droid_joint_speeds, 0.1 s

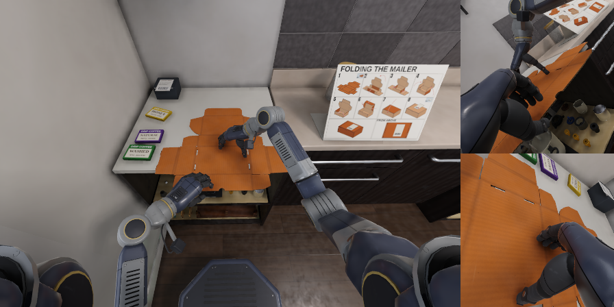R joints 11 46 -36 74 49 -79 -36, 560 -21 16, 3 2 -100, 44 90 3, 92, tips 15 -7 124, 21 101 125, 4 100 126, -12 101 122, -28 101 104. L joints 20 -27 -10 126 58 -58 -67, 374 76 22, 44 -37 -82, -63 52 -58, 30, tips 15 -25 124, 21 -69 125, 4 -69 125, -12 -70 122, -28 -72 109. Torso joints 467. Base. Camera 105 -2 554, 63 -1 -77, -2 -100 0

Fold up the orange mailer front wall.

[0.00, -0.02, 0.00, -0.01, 0.00, 0.02, -0.02, 0.05, 0.000, 0.000, 0.000, 0.000, 0.000, 0.000, 0.000, 0.000, 0.000, 0.000, 0.000, 0.000, 0.000, 0.000, 0.000, -0.02, 0.14, -0.03, -0.34, 0.10, 0.15, -0.17, 0.69, 0.000, 0.000, 0.000, 0.000, 0.000, 0.000, 0.000, 0.000, 0.000, 0.000, 0.000, 0.000, 0.000, 0.000, 0.000, 0.000, 0.000, 0.000, 0.00]
